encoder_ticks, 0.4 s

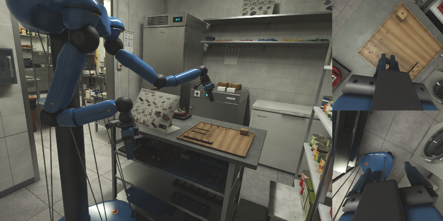R joints 0 -31 140 0 -100 -4, 269 -215 963, 15 0 -99, 8 -100 1, 94. L joints 15 49 62 6 -88 -13, 758 371 1110, 41 0 -91, 1 -100 0, 14. Torso joints 780. Base. Camera 410 -1013 1383, 1 96 -26, 100 0 5
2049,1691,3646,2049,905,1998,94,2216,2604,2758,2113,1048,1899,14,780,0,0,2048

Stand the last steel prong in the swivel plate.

2050,1691,3646,2049,905,1997,94,2251,2671,2695,2107,1046,1906,0,780,0,0,2048
